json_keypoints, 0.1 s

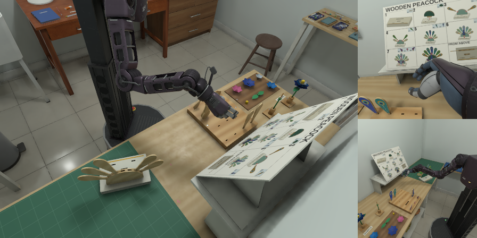R 547 -409 212, 69 31 -65, 48 -87 10, 24, tips 12 21 104, 20 57 105, 6 58 105, -8 33 56, -18 33 50. Base. Camera 370 -958 791, -2 63 -78, 99 13 8
{"arm": {"points": [463.3, -446.9, 290.1, 535.9, -390.2, 210.2, 557.2, -428.7, 214.5], "thumb": [12.4, 20.7, 104.4], "index": [19.6, 57.3, 105.5], "middle": [5.8, 57.7, 104.9], "ring": [-8.0, 33.4, 55.5], "little": [-17.6, 32.5, 49.8]}, "base": [0.0, 0.0, 0.000]}

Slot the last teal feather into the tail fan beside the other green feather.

{"arm": {"points": [505.4, -415.1, 269.5, 577.4, -356.1, 190.6, 599.8, -394.1, 195.0], "thumb": [12.4, 20.8, 104.4], "index": [20.1, 58.1, 104.9], "middle": [5.8, 57.8, 105.0], "ring": [-8.0, 33.5, 55.7], "little": [-17.4, 32.5, 49.5]}, "base": [0.1, 0.0, 0.000]}
